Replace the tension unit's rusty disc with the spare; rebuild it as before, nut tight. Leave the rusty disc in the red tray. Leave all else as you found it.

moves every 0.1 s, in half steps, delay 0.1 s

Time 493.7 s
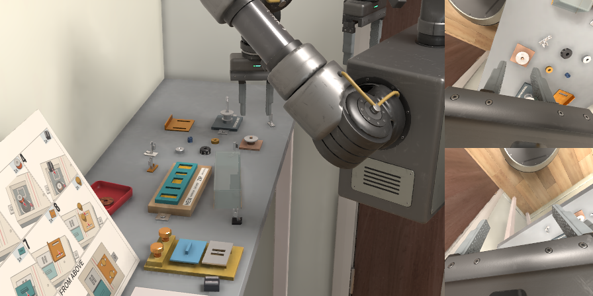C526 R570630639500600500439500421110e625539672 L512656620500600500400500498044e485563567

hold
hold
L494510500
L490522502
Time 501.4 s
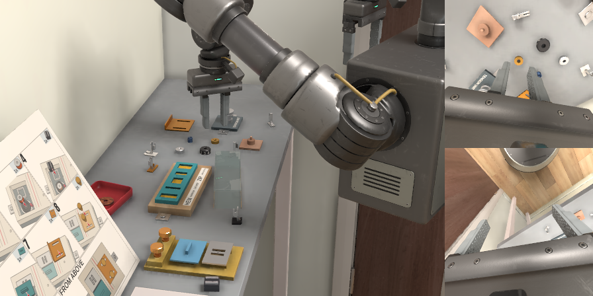C526 R570630638500600500439500421110e625539672 L489666625500600500406500467031e477573567

L500536500
L500524500500500500500
L500516500
L500508500
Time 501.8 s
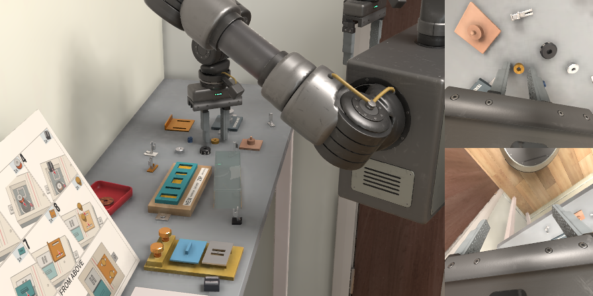C526 R570630638500600500439500421110e625539672 L489674625500600500406500467031e476578570

hold
hold
L500500500500500500469
L500500500
hold
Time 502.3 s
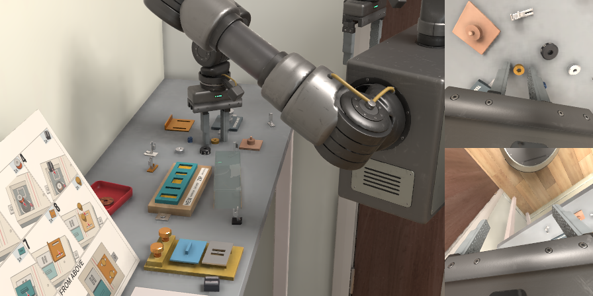C526 R570630638500600500439500421110e625539672 L489674625500600500406500467031e475578570

hold
hold
hold
L500498500
L500488500
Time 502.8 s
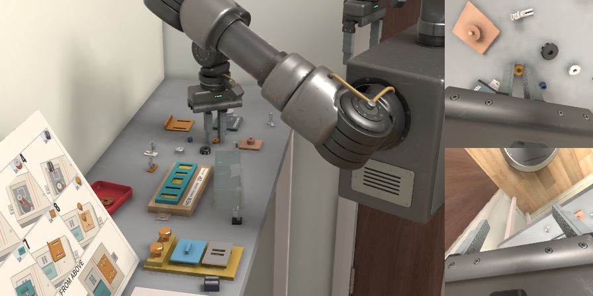C526 R570630638500600500439500421110e625539672 L489674625500600500406500467017e475578570

L500476500
L500454500
L502438504
L507432521e532458504
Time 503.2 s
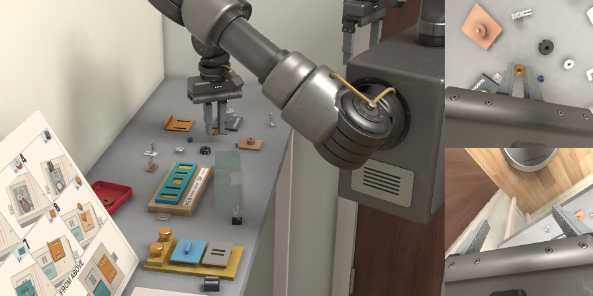C526 R570630638500600500439500421110e625539672 L489667626500600500406500467017e476575569

L514434544499498498500e545464525
L519444566500496500500e556476546
L522458580500494500500
L522466580500494500500
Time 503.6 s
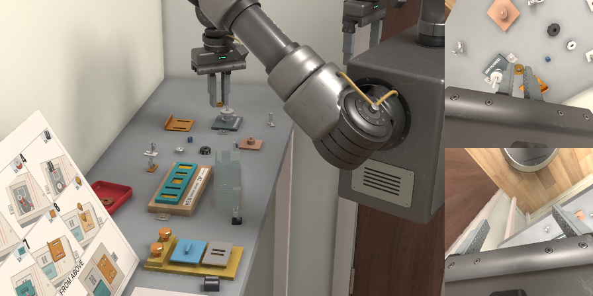C526 R570630638500600500439500421110e625539672 L492654636500600500406500465017e485568573

L520474570500496500500
L514492548
L509512531501498502500
L504524516
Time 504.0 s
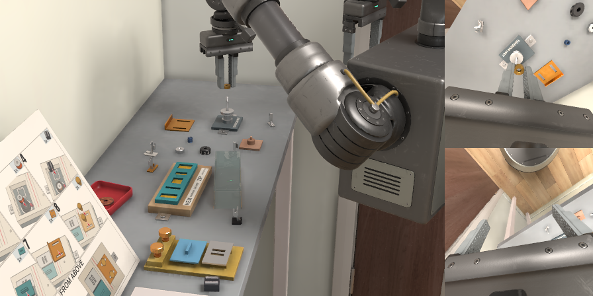C526 R570630638500600500439500421110e625539672 L496651649500600499407500462017e496569585

L502524506
L500514500
hold
hold
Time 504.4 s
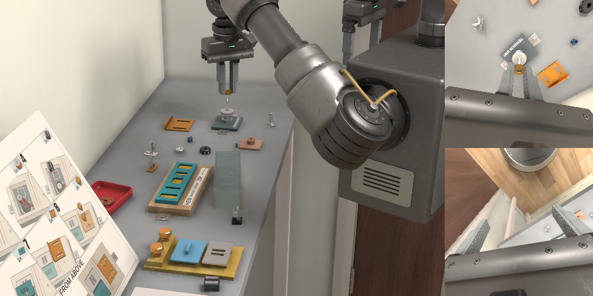C526 R570630638500600500439500421110e625539672 L496655650500600500408500462017e496572588

L500506500
L498514501
L497520499
L499524498
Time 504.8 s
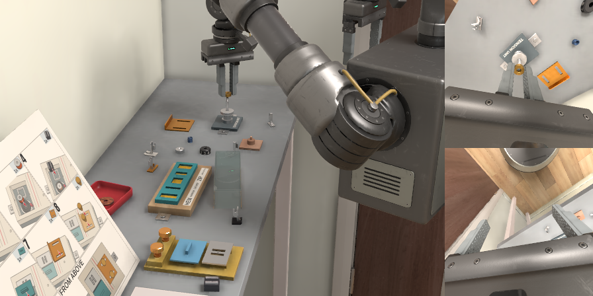C526 R570630638500600500439500421110e625539672 L496656650500600500408500462017e496573588

L502530499
L500536500
L500532500e493512503
L500520500
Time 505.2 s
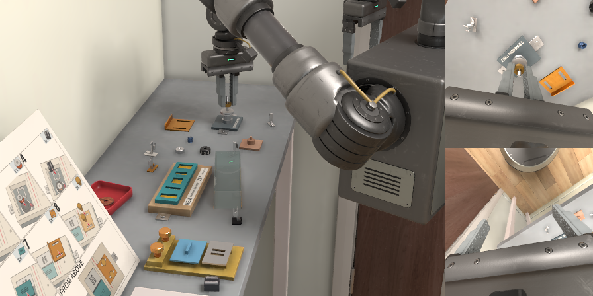C526 R570630638500600500439500421110e625539672 L496663650500600499408500462017e494577589

L500508500
hold
hold
hold
L502500499500500500512
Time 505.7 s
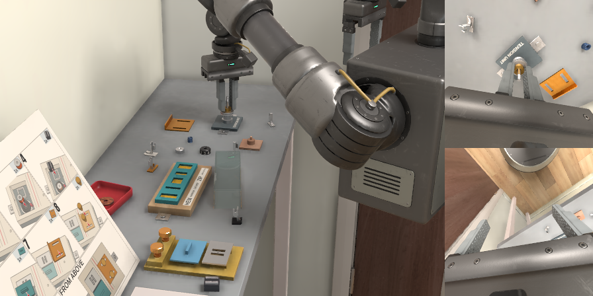C526 R570630638500600500439500421110e625539672 L496665650500600500408500462017e493577589

hold
hold
hold
L499494498
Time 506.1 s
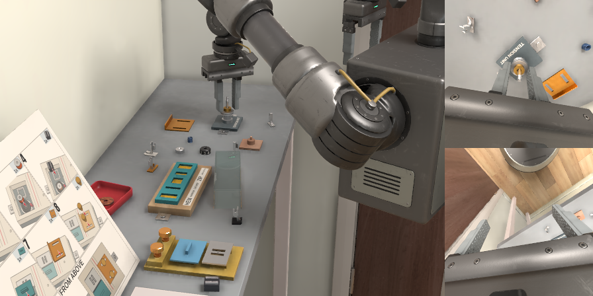C526 R570630638500600500439500421110e625539672 L497665650500600500408500462029e493577589

L499484498
L500466500
L500444500
L496438495500500500496
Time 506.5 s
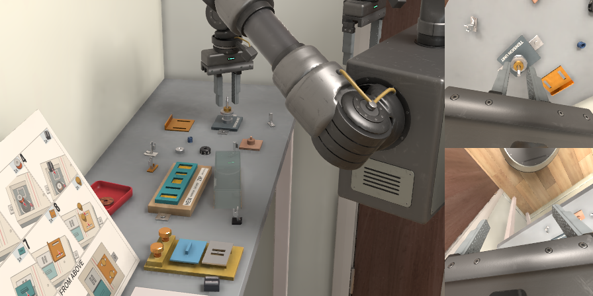C526 R570630638500600500439500421110e625539672 L496660650500600500408500462029e494575588

L488448488
L475474471
L459500454
L448520442e448498448
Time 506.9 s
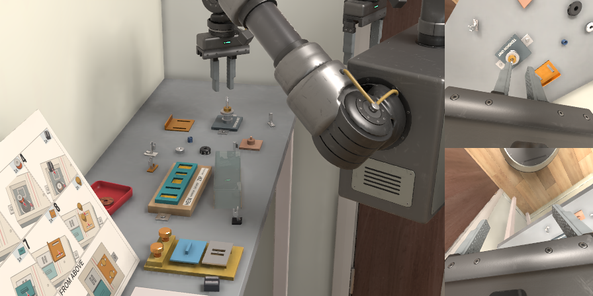C526 R570630638500600500439500421110e625539672 L493651646500600500408500462025e495569584

L441528436e446500442
L442528433
L446526438
L458520450
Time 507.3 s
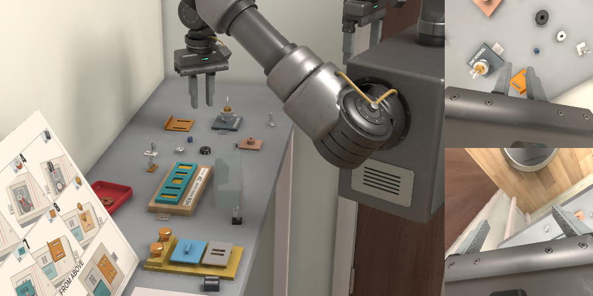C526 R570630638500600500439500421110e625539672 L481657632500600500408500462025e483570573

L472512468
L486506482
L495502493
hold
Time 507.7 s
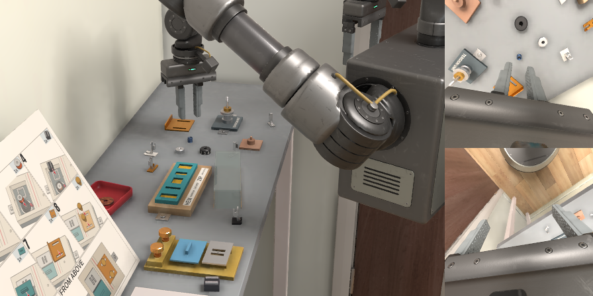C526 R570630638500600500439500421110e625539672 L475660626500600500408500462025e477571566

L500500500
hold
L500506500
L500516500
L500534500
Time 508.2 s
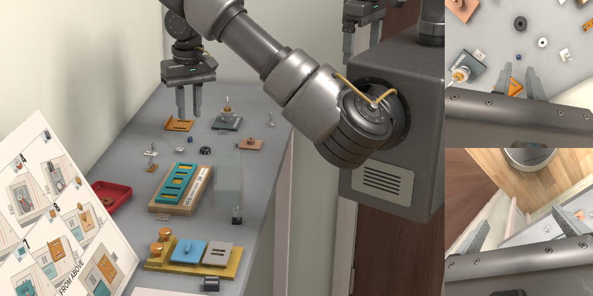C526 R570630638500600500439500421110e625539672 L475660626500600500408500462025e477572566

L500552500e488526507
L500554500
L502542499
L500528500
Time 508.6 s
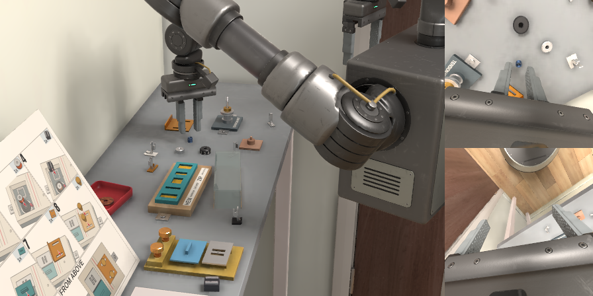C526 R570630638500600500439500421110e625539672 L475669626500600500408500462025e475577568

L500520500
L500512500
hold
hold
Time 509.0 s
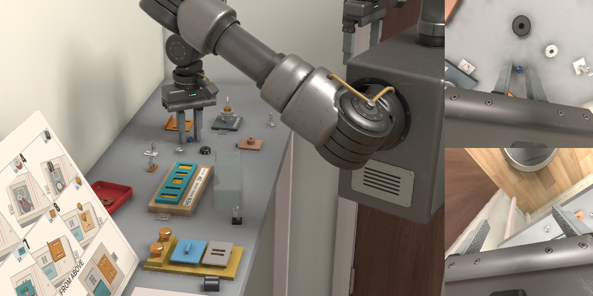C526 R570630638500600500439500421110e625539672 L475674626500600500408500462025e473580568

L500500500
hold
L500500500500500500475
hold
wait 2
